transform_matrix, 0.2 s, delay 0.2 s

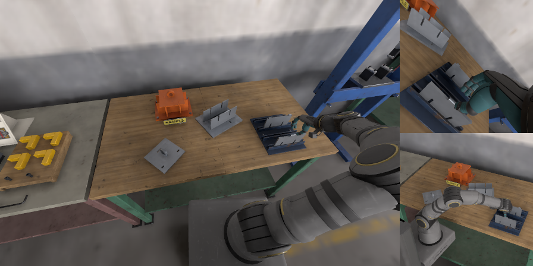R 443 -306 133, 8 1 -100, 99 15 8, 24, tips 13 21 105, 20 57 106, 5 57 105. Base. Camera 14 154 696, 61 -3 -79, -5 -100 0
matrix: -0.148 0.986 0.080 0.443 0.989 0.147 0.012 -0.306 0.000 0.081 -0.997 0.133; gripper: 0.024; thumb: 0.013 0.021 0.105; index: 0.020 0.057 0.106; middle: 0.005 0.057 0.105
base: 0.000 0.000 0.000

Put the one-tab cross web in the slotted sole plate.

matrix: -0.148 0.986 0.080 0.443 0.989 0.147 0.012 -0.306 0.000 0.081 -0.997 0.100; gripper: 0.017; thumb: 0.013 0.024 0.105; index: 0.020 0.055 0.106; middle: 0.005 0.055 0.105
